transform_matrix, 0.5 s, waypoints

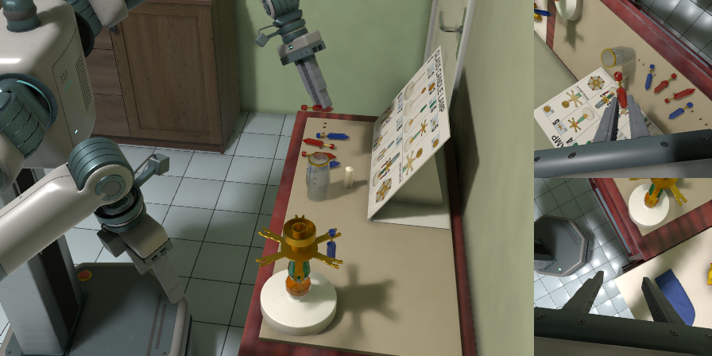R 387 -508 245, 14 15 -98, 71 -71 -1, 75. L 681 90 201, 38 -42 -82, -50 65 -57, 17. Camera 592 -1168 988, -3 78 -63, 100 2 -2
right matrix: 0.692 0.708 0.140 0.387 0.692 -0.706 0.149 -0.508 0.204 -0.006 -0.979 0.245; gripper: 0.075
left matrix: -0.774 -0.503 0.384 0.681 -0.632 0.653 -0.418 0.090 -0.040 -0.566 -0.823 0.201; gripper: 0.017

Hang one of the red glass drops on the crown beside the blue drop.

right matrix: 0.692 0.708 0.140 0.387 0.692 -0.706 0.149 -0.508 0.205 -0.006 -0.979 0.245
left matrix: -0.490 -0.809 0.325 0.651 -0.737 0.185 -0.650 -0.064 0.465 -0.558 -0.687 0.208; gripper: 0.014
